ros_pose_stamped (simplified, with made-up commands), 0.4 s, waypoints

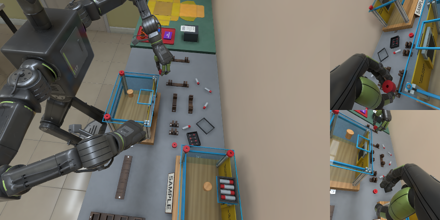R 394 -326 312, 4 8 -100, 43 90 9, 33, tips 14 22 124, 23 71 125, 7 71 125, -10 40 66, -22 39 60. L 454 105 230, 1 1 -100, -71 71 0, 20, tips 15 -26 125, 25 -61 127, 7 -61 125, -10 -43 56, -22 -42 51. Base. Camera 519 -572 892, -3 55 -83, 100 10 3
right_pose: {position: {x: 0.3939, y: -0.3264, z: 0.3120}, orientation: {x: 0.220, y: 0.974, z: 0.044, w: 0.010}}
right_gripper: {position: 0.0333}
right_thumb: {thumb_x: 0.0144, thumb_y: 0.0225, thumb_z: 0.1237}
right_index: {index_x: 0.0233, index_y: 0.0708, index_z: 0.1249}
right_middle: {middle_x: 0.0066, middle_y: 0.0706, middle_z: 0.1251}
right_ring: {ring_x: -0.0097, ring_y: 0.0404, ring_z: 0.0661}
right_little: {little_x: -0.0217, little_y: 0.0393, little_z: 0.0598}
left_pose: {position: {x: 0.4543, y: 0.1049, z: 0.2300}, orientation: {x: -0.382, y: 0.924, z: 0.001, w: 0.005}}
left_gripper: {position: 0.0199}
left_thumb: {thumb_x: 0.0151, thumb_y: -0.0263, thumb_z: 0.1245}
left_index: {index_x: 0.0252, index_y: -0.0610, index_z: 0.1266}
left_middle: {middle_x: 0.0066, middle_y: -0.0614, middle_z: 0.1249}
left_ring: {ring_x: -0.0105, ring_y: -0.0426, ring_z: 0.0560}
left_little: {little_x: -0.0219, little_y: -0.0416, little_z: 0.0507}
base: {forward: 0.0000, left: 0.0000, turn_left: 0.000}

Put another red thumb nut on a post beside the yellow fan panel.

right_pose: {position: {x: 0.3938, y: -0.3265, z: 0.3120}, orientation: {x: 0.220, y: 0.974, z: 0.044, w: 0.010}}
right_thumb: {thumb_x: 0.0141, thumb_y: 0.0221, thumb_z: 0.1237}
right_middle: {middle_x: 0.0065, middle_y: 0.0710, middle_z: 0.1250}
right_ring: {ring_x: -0.0098, ring_y: 0.0406, ring_z: 0.0658}
right_little: {little_x: -0.0216, little_y: 0.0393, little_z: 0.0599}
left_pose: {position: {x: 0.4186, y: 0.0925, z: 0.2283}, orientation: {x: -0.360, y: 0.933, z: 0.001, w: 0.000}}
left_gripper: {position: 0.0052}
left_thumb: {thumb_x: 0.0173, thumb_y: -0.0424, thumb_z: 0.1204}
left_index: {index_x: 0.0227, index_y: -0.0502, index_z: 0.1232}
left_middle: {middle_x: 0.0063, middle_y: -0.0558, middle_z: 0.1228}
left_ring: {ring_x: -0.0107, ring_y: -0.0428, ring_z: 0.0558}
left_little: {little_x: -0.0215, little_y: -0.0415, little_z: 0.0506}
